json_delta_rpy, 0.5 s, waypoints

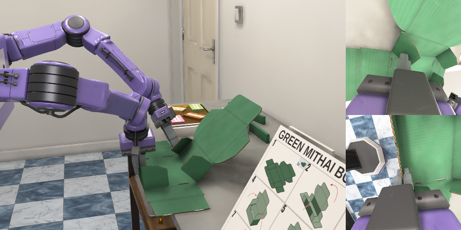R 497 -103 45, 5 29 -96, 100 2 6, 7. L 638 58 54, 38 -38 -84, 2 -91 42, 0. Base. Camera 376 -1270 539, 18 94 -27, 98 -20 -3

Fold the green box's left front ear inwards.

{"right": {"position": {"x": 0.1, "y": -0.3, "z": -2.2}, "rotation": {"roll": 0.2, "pitch": 0.4, "yaw": -0.1}, "grip": 0.00}, "left": {"position": {"x": -7.9, "y": 46.9, "z": 11.4}, "rotation": {"roll": -9.8, "pitch": 1.6, "yaw": -1.0}}}
